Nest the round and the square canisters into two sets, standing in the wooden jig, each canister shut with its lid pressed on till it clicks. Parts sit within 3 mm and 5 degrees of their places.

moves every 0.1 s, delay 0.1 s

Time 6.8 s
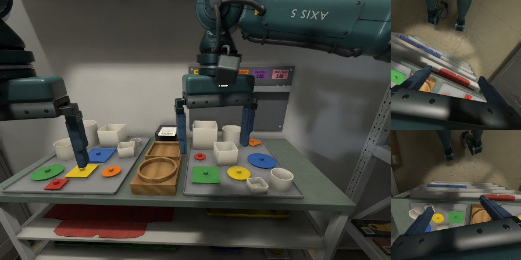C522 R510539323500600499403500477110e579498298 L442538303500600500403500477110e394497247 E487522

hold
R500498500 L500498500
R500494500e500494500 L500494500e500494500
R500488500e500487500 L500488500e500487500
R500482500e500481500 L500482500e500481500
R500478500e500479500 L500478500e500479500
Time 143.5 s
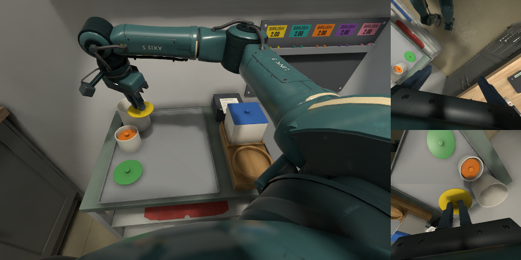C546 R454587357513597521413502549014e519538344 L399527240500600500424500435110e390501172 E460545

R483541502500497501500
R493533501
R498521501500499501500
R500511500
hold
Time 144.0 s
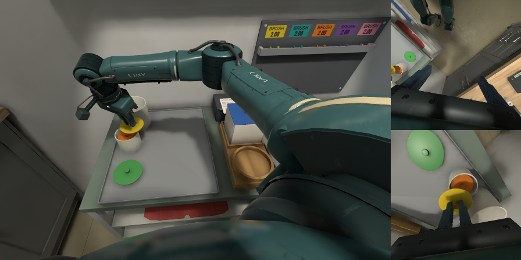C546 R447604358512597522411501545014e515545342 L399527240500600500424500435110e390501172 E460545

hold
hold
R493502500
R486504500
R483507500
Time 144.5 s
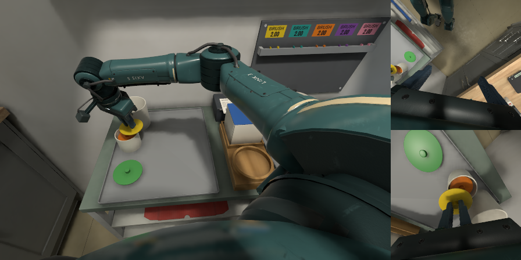C546 R444605358512597521411501545014e512545341 L399527240500600500424500435110e390501172 E460545

R484510500
R490511499
R497510500
R500508500
R500508500
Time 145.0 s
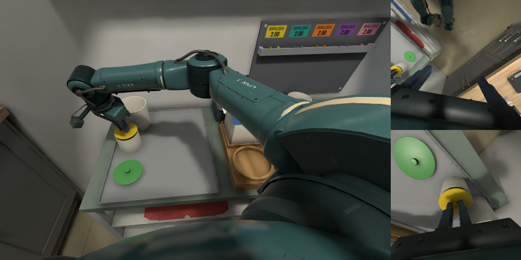C546 R440610358512597521411501545014e507548339 L399527240500600500424500435110e390501172 E460545

R500509500
R500509500
R500510500
R501512500
R501511501
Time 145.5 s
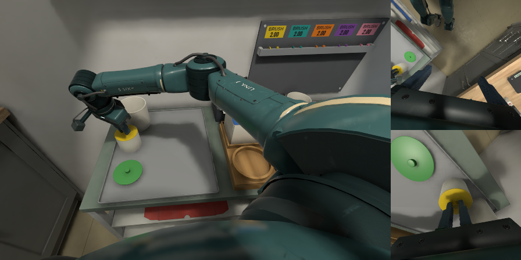C546 R439612358512597522411501545014e507549339 L399527241500600500424500435110e390501172 E460545

hold
R501507501
R501501501
R501494501
R501486500
R500479499
R500478500
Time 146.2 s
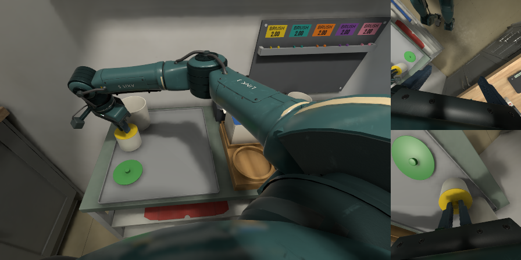C546 R440608358512597521411501545014e508546339 L399527240500600500424500435110e390501172 E460545

R500486500
R500495500
hold
hold
R500493500
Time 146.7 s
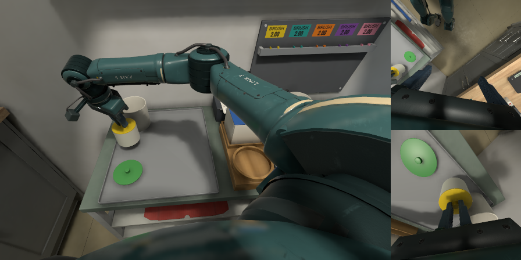C546 R440603358512597521411501545014e508545339 L399527240500600500424500435110e390501172 E460545

R500485500
R500471501
R503460501
R510453504
R518454508
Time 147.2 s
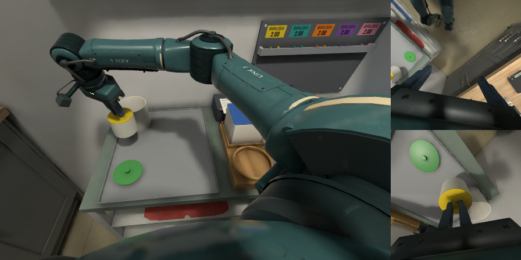C546 R442587359512597522411501545014e510537341 L399527240500600500424500435110e390501172 E460545

R530463514
R540474519
R546488521
R548496522
R548501522
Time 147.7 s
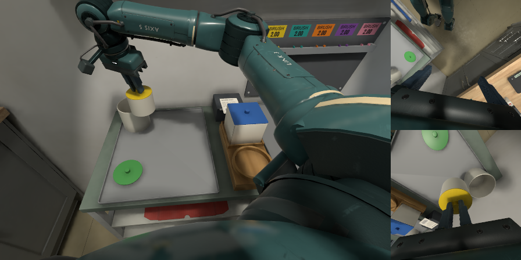C546 R463575368512597521411501545014e530532346 L399527240500600500424500435110e390501172 E460545

R548503522
R549504521
R550503521
R550503520
R550503519
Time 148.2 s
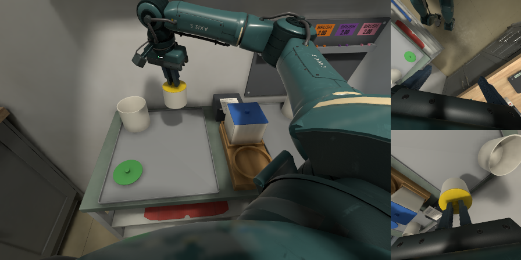C546 R490577380512597521411501545014e554534346 L399527240500600500424500435110e390501172 E460545

R550503518
R550503517
R551503517
R551503516
R551503515
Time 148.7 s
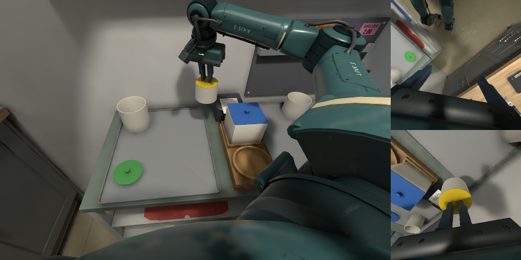C546 R517578389512597521411501545014e574536340 L399527240500600500424500435110e390501172 E460545

R552503514
R552503513
R552503512
R552503512
R552503511
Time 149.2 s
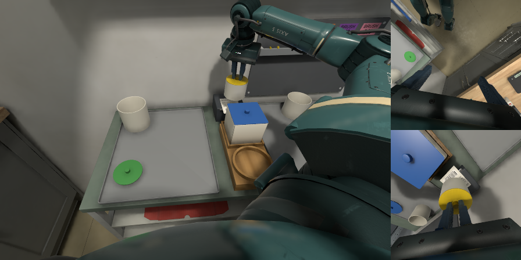C546 R546580396512597521411501545014e590538330 L399527240500600500424500435110e390501172 E460545

R553503509500501499500
R553503508
R553503508
R553503508
R553503507
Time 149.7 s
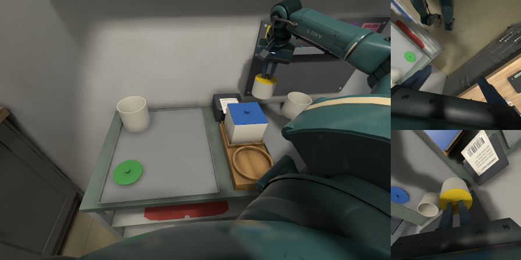C546 R575582400512597520411502546014e599538322 L399527240500600500424500435110e390501172 E460545

R553503506
R553503505
R552503505
R550502505
R544502504
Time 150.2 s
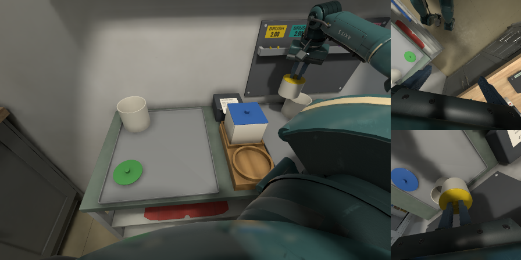C546 R603584403512597520411501546014e602538318 L399527240500600500424500435110e390501172 E460545

R532501503
R519500502
R508500502
hold
hold
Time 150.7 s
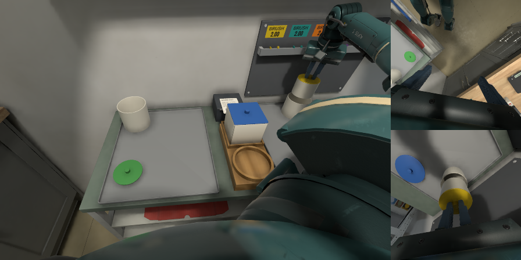C546 R613585404512597520411502546014e601538319 L399527240500600500424500435110e390501172 E460545

hold
hold
hold
R500500499
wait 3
R500505500500500501500
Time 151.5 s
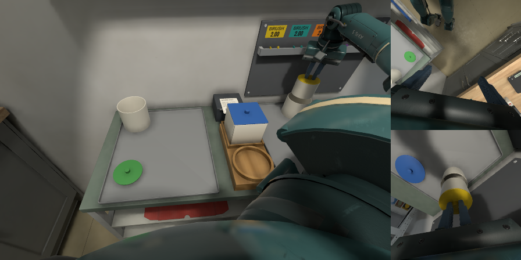C546 R613585404512597520411502546014e601538318 L399527240500600500424500435110e390501172 E460545

R500510500
R501513500
R500514500
R500519499
R500524499
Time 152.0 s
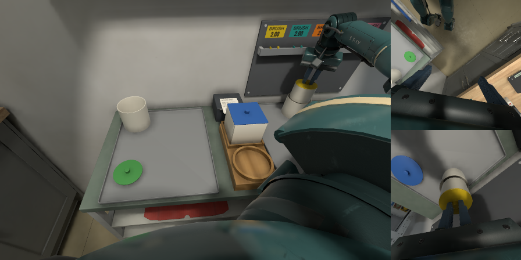C546 R613593404512597520411501546014e602538318 L399527240500600500424500435110e390501172 E460545

R500527500
R500528500
R500528500
R500526500
R500518499
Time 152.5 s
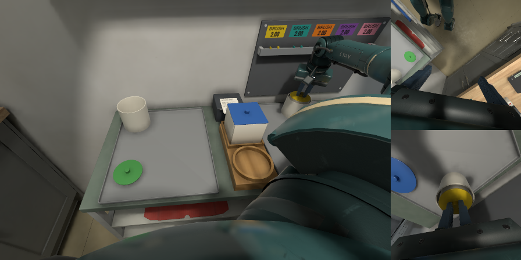C546 R613608404511597520411501546014e600539320 L399527240500600500424500435110e390501172 E460545

R500510499
R500504500
hold
hold
hold
R499500500
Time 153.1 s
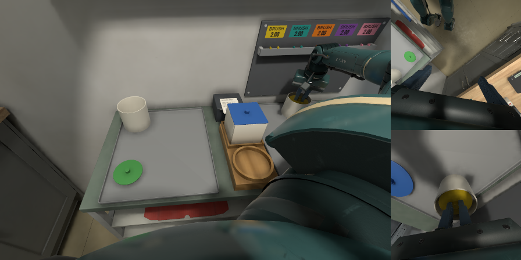C546 R613610404512597521411501546014e600539320 L399527240500600500424500435110e390501172 E460545

R499499500500500500513
hold
hold
hold
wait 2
R500493500
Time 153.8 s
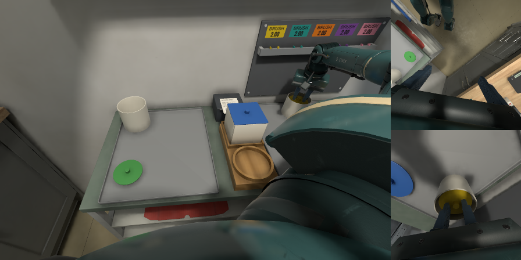C546 R613610404512597521411501546027e600539320 L399527240500600500424500435110e390501172 E460545

R500485500
R498472499
R494461497
R486456493
R475458488
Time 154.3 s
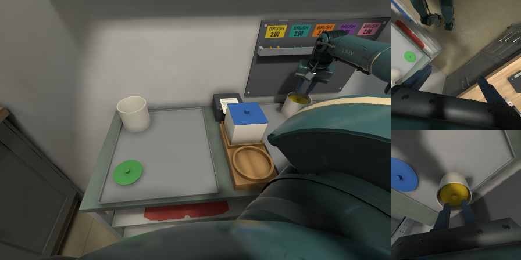C546 R611596403511597521411501546027e603538316 L399527240500600500424500435110e390501172 E460545

R464468483e510500489
R457480480
R453491478
R451498476
R449501476
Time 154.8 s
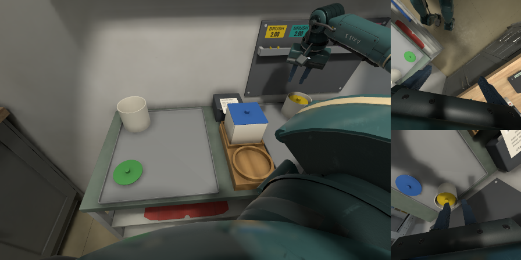C546 R590584393512597521411501546027e607537311 L399527240500600500424500435110e390501172 E460545

R450502476
R449502477
R449501476
R450501476
R450501477
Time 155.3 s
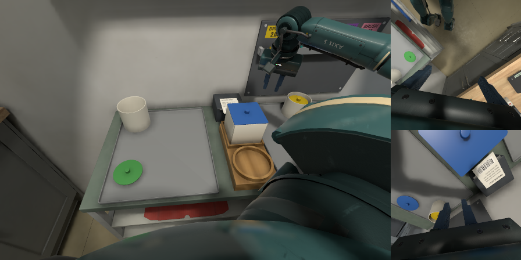C546 R563584381512597522411501546027e605537314 L399527240500600500424500435110e390501172 E460545

R450501477
R451501477
R451501477
R451500477
R451500477
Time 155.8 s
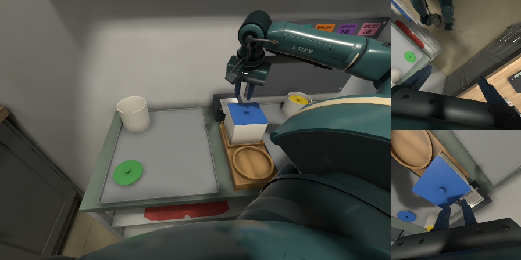C546 R536584369512597522411501546027e595539326 L399527240500600500424500435110e390501172 E460545

R451500477e467501527 Le500500500
R450501477
R451500477
R451501476
R451500477
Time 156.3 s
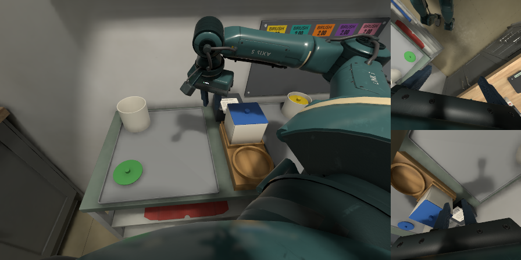C546 R509584356512597522411501546027e574540340 L399527240500600500424500435110e390501172 E460545

R450500477
R451500477e448494515
R451500477e448483510 Le500500500
R451500477e447481506
R451500477e447487502
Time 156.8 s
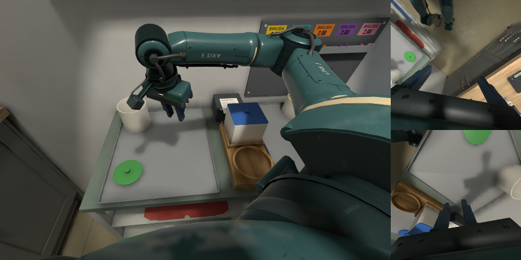C546 R482584344512597522411501546027e545536347 L399527240500600500424500435110e390501172 E460545

R451501477e448487498
R451504477e448490494
R452507478500500500500
R456518479
R463531482
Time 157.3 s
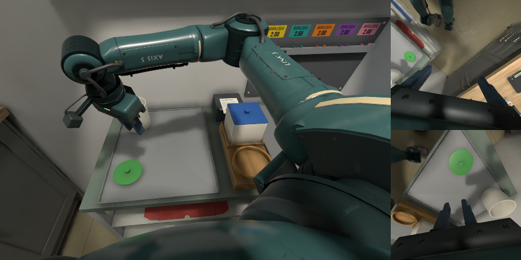C546 R456586332513597522411501546027e517533343 L399527240500600500424500435110e390501172 E460545

R474542488
R485548493
R493550497
R498547499
R500534500
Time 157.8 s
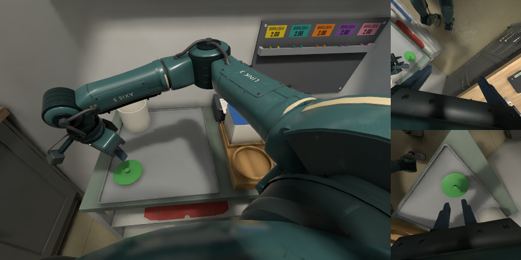C546 R445610327513597522411501546027e508546339 L399527240500600500424500435110e390501172 E460545

R501520500
R500509500
hold
hold
hold
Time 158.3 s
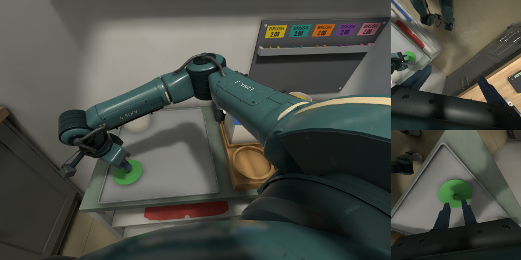C546 R446618327512597522411501546027e508549339 L399527240500600500424500435110e390501172 E460545

R501506501
R500511501
R500514500
R499513500
R500511500
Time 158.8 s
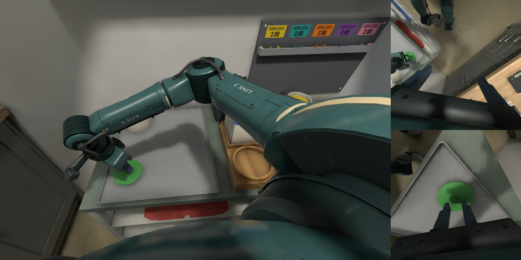C546 R446623327512597522411501546027e507551338 L399527240500600500424500435110e390501172 E460545

R500509500
R500506500
R500503500
hold
hold
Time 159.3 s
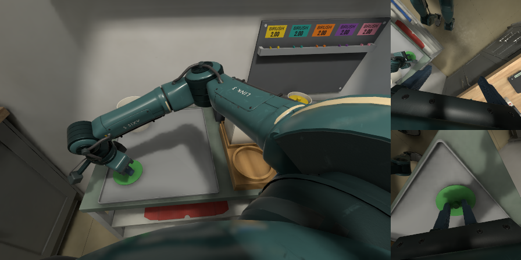C546 R446626327512597522411501546027e507553338 L399527240500600500424500435110e390501172 E460545

R500500500500501500473
hold
hold
hold
hold
hold
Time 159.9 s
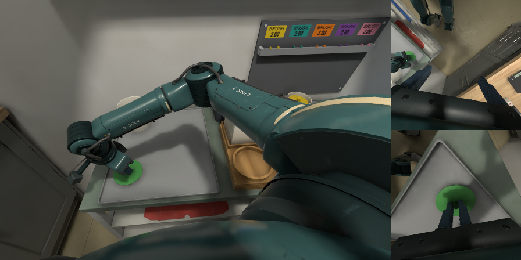C546 R446626327513597522412501547014e507553338 L399527240500600500424500435110e390501172 E460545

R500496500
R500490500
R500479501
R500466500
R501455500
R502449501
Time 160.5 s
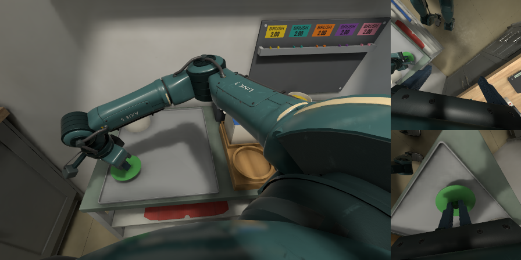C546 R446615327512597522412501547013e508546340 L399527240500600500424500435110e390501172 E460545

R506448503
R514450506
R525458511
R535467516
R542479519
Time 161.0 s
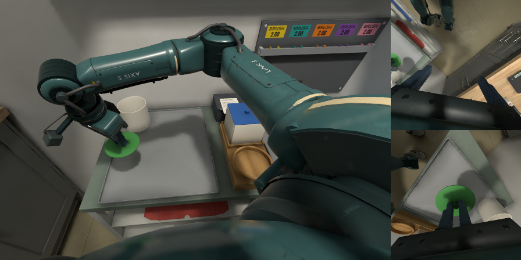C546 R454589331512597522412500547013e520534344 L399527240500600500424500435110e390501172 E460545

R547489521
R548495522
R549497523
R549498522e554497498
R549498522
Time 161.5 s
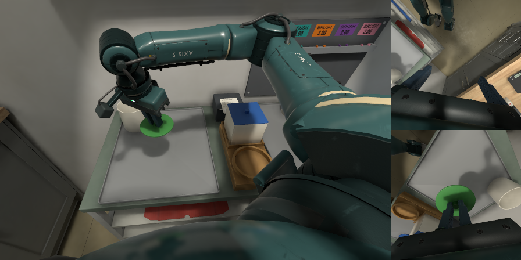C546 R479584342512597522412501547013e549532347 L399527240500600500424500435110e390501172 E460545

R549497522
R549497522
R549498522
R549498522
R549498522
